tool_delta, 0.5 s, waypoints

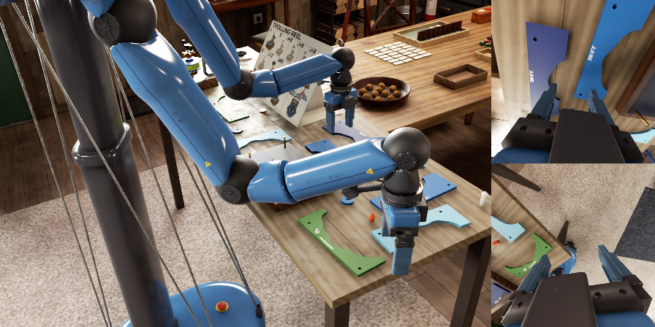R 233 652 670, 0 100 0, -6 0 -100, 94. L 244 751 1347, 0 100 0, -89 -1 -45, 62. Base. Camera 830, -4 54 84, 100 8 0

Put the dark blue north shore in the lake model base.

L485416518501500499500 B500500500
